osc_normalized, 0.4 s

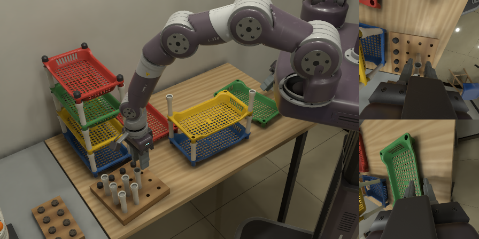R 223 -410 53, 53 27 -81, -37 -78 -50, 25. L 502 241 142, 0 -1 -100, -87 49 0, 34. Base. Camera 67 1008 1037, 28 -71 -64, -94 -35 -2

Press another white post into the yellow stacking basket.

[0.000, 0.002, 0.001, 0.000, 0.000, 0.000, 0.48, 0.046, 0.066, -0.017, 0.013, -0.008, 0.046, 0.28, 0.000, 0.000, 0.000]
